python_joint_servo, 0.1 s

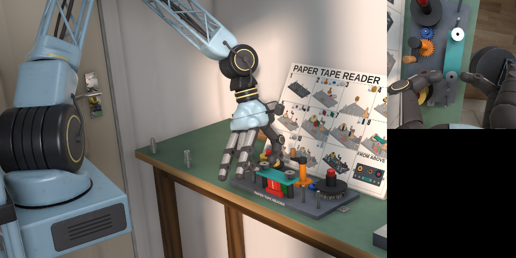R joints -55 43 -52 119 24 37 157, 610 56 71, 2 -31 -95, -97 -24 6, 35, tips 0 -31 157, 30 124 157, 0 28 160, -30 124 157. Torso joints 460. Base. Camera -125 -1006 621, 43 85 -32, 87 -48 -9
arm.servo_j([-0.964, 0.746, -0.900, 2.072, 0.418, 0.645, 2.742])
arm.gripper.move(0.035)
arm.move_thumb(0.000, -0.031, 0.157)
arm.move_index(0.030, 0.124, 0.157)
arm.move_middle(0.000, 0.028, 0.160)
arm.move_ring(-0.030, 0.124, 0.157)
torso.move(0.460)
base.move(0.000, 0.000, 0.000)

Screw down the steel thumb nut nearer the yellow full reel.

arm.servo_j([-0.970, 0.744, -0.908, 2.071, 0.419, 0.651, 2.739])
arm.gripper.move(0.036)
arm.move_thumb(0.000, -0.030, 0.158)
arm.move_index(0.030, 0.124, 0.158)
